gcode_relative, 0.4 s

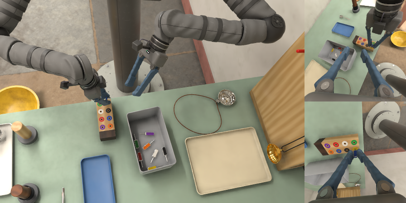R 445 -50 79, -3 25 -97, -98 -22 -3, 12. L 452 61 206, 56 -43 -71, -80 -50 -33, 40. Camera 880 75 1064, -40 5 -91, -1 100 7

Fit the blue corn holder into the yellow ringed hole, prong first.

T1 G91 G1 X0.1 Y0.1 Z-10.1 A0.0 B0.0 C0.0 S0.0
